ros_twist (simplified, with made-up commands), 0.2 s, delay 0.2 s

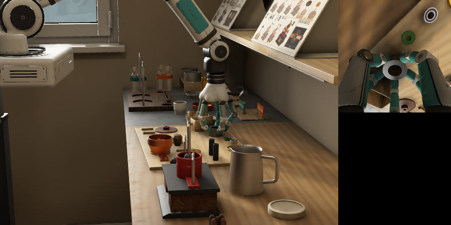R 623 183 37, 0 0 -100, -100 -4 0, 44, tips 0 -29 146, 29 -9 146, 17 25 146, -18 24 146, -28 -9 146. Base. Camera 471 -1559 488, 0 97 -22, 100 0 -1

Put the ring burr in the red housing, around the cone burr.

twist: {linear: {x: -0.023, y: -0.115, z: 0.151}, angular: {x: -0.01, y: 0.00, z: -0.17}}
gripper: {position: 0.029}
thumb: {thumb_x: 0.000, thumb_y: 0.000, thumb_z: 0.000}
index: {index_x: 0.000, index_y: 0.000, index_z: 0.000}
middle: {middle_x: 0.000, middle_y: 0.000, middle_z: 0.000}
ring: {ring_x: 0.000, ring_y: 0.000, ring_z: 0.000}
little: {little_x: 0.000, little_y: 0.000, little_z: 0.000}
cmd_vel: {linear: {x: 0.000, y: 0.000}, angular: {z: 0.00}}
